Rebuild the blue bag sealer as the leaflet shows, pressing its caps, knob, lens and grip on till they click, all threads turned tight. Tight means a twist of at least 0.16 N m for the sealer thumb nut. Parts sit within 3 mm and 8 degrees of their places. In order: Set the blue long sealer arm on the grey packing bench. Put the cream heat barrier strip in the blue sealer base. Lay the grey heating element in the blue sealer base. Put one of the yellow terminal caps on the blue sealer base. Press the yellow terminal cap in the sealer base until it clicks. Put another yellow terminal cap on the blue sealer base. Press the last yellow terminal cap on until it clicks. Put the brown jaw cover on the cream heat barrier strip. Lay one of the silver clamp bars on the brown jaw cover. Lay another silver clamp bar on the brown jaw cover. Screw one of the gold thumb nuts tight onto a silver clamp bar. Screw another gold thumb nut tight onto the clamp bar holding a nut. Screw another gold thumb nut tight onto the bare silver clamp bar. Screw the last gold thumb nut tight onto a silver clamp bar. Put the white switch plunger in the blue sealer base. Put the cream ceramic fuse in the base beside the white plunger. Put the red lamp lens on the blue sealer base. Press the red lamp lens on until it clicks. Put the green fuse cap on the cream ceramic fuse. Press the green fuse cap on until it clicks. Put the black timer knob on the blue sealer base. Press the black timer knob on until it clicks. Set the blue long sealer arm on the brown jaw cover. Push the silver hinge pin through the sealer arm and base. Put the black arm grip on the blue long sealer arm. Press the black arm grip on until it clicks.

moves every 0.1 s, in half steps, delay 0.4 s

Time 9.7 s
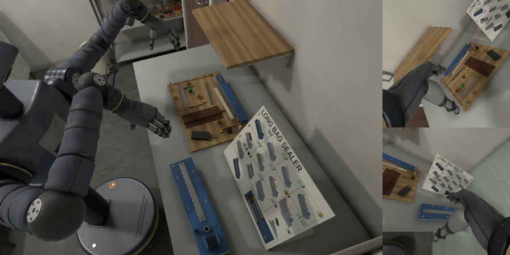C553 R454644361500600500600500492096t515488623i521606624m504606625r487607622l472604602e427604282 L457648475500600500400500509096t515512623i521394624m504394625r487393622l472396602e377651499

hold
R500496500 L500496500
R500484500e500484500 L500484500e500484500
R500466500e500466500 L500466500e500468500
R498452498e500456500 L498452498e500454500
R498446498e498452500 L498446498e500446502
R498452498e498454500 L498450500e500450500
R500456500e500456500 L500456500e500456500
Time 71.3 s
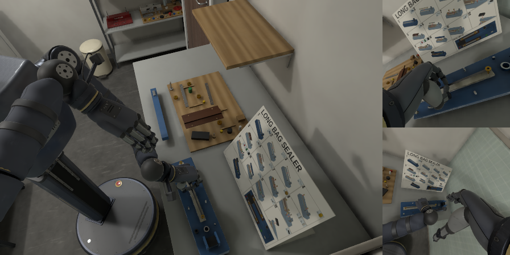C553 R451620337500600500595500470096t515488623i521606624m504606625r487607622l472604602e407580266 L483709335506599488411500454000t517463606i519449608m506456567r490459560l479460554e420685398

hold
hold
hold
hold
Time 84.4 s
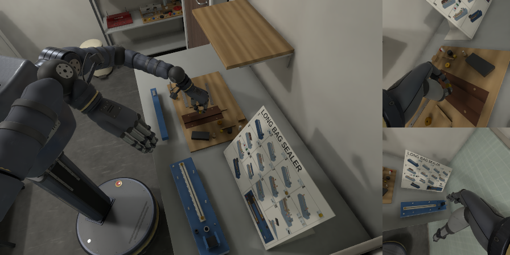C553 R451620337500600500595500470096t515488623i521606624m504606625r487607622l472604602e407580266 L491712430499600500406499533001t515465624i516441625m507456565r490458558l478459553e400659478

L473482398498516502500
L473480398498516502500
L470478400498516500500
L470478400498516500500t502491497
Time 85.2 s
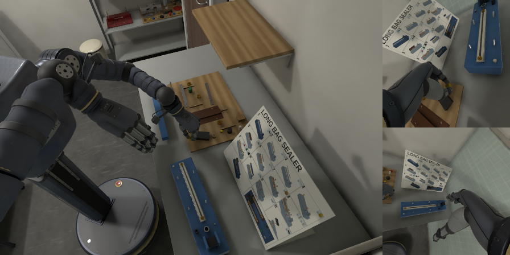C553 R451620337500600500595500470096t515488623i521606624m504606625r487607622l472604602e407580266 L479704386499600500416499554001t515464624i516441625m507455563r489457556l478458551e411672461

L481500445498508500500
L487510465498506500500
L494514482
L497508495
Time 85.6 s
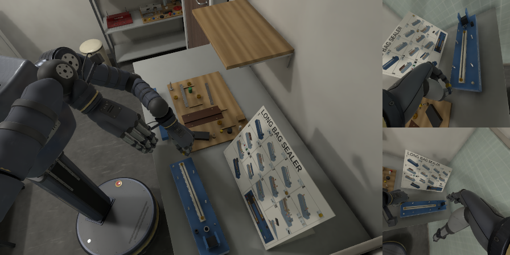C553 R451620337500600500595500470096t515488623i521606624m504606625r487607622l472604602e407580266 L474701369500600500421500561001t516464624i516441625m507455563r489457556l478458551e416676452

hold
Lt500490497i502510497
L500500500
hold
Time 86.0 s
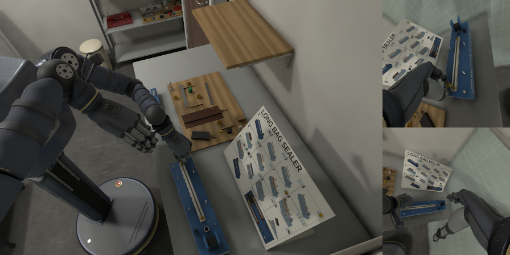C553 R451620337500600500595500470096t515488623i521606624m504606625r487607622l472604602e407580266 L472702362500600499423500564001t516464624i516441625m507455563r489457556l478458551e417679446

hold
L500502500
L498508502
L496510501
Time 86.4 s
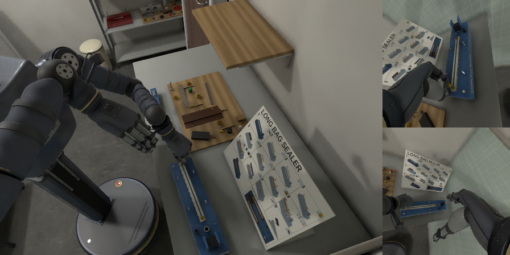C553 R451620337500600500595500470096t515488623i521606624m504606625r487607622l472604602e407580266 L472703362500600499423501564001t515464624i516441625m507455563r489457556l478458551e417679446

L498510502
L500508500
L500508500
L500508500
